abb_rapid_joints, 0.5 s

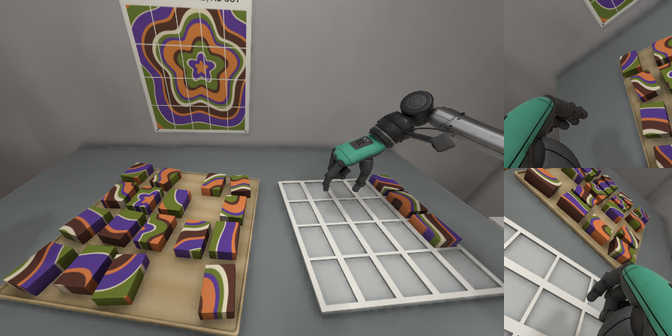R joints 97 73 -77 91 122 -82 -63, 500 -313 89, 0 0 -100, 15 99 0, 40, tips 15 9 124, 15 85 125, 6 43 74, -10 40 66, -21 40 59. L joints 126 92 -81 118 89 -87 26, 443 385 226, 0 0 -100, -100 -1 0, 96, tips 15 12 123, 21 -106 124, 4 -106 125, -13 -107 122, -28 -104 102. Torso joints 185. Base. Head -10 23. Camera 181 -16 388, 81 -16 -56, -17 -98 3
T_ROB_R: MoveAbsJ [97.1,72.5,-77.1,90.9,121.6,-81.7,-62.8], vmax, fine, tool0;
T_ROB_R: g_MoveTo 39.9;
T_ROB_R: Set_thumb [15.4,9.1,124.3];
T_ROB_R: Set_index [14.8,84.7,125.4];
T_ROB_R: Set_middle [6.1,43.4,73.9];
T_ROB_R: Set_ring [-10.0,40.0,65.9];
T_ROB_R: Set_little [-21.3,39.6,59.0];
T_ROB_L: MoveAbsJ [125.8,92.0,-80.5,117.5,88.7,-87.1,26.0], vmax, fine, tool0;
T_ROB_L: g_MoveTo 96.0;
T_ROB_L: Set_thumb [15.1,12.0,123.1];
T_ROB_L: Set_index [21.1,-105.7,124.2];
T_ROB_L: Set_middle [4.0,-106.2,125.3];
T_ROB_L: Set_ring [-12.5,-106.9,121.5];
T_ROB_L: Set_little [-28.1,-104.4,102.2];
Set_torso [185.0];
Set_base [0.0,0.0,0.0];
Set_head [-10.0,22.9];

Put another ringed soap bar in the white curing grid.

T_ROB_R: MoveAbsJ [99.5,57.0,-79.8,96.3,112.9,-69.6,-40.2], vmax, fine, tool0;
T_ROB_R: g_MoveTo 40.0;
T_ROB_R: Set_thumb [15.4,9.3,124.4];
T_ROB_R: Set_index [14.8,84.4,125.5];
T_ROB_R: Set_middle [6.1,43.5,73.7];
T_ROB_R: Set_ring [-10.1,39.9,65.5];
T_ROB_R: Set_little [-21.0,39.6,59.1];
T_ROB_L: MoveAbsJ [125.9,92.0,-80.5,117.5,88.8,-87.1,26.0], vmax, fine, tool0;
Set_base [0.1,-0.1,0.0];
